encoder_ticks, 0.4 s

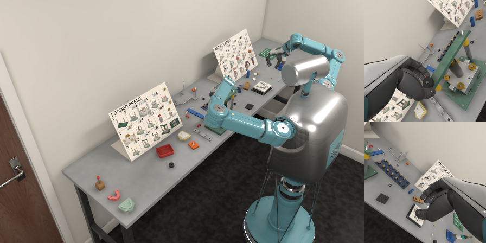R joints 128 82 -87 124 86 -87 42, 427 -353 297, 0 0 -100, 100 0 0, 28, tips 15 25 124, 23 69 125, 7 68 126. L joints 118 38 -100 110 75 -65 58, 522 100 211, -1 0 -100, -94 34 1, 30, tips 17 -25 124, 24 -70 125, 6 -70 125. Torso joints 286. Base. Camera -364 1402 1388, 51 -57 -64, -75 -66 0
3499,2978,1057,3463,3031,1062,2531,28,15,25,124,23,69,125,7,68,126,3391,2479,906,3305,2900,1311,2712,30,17,-25,124,24,-70,125,6,-70,125,286,0,0,2048

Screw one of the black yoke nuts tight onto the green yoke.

3500,2977,1058,3462,3032,1060,2531,28,15,26,124,23,69,125,7,68,126,3420,2292,881,3225,2898,977,3300,33,16,-23,124,24,-71,125,6,-70,125,285,0,0,2048
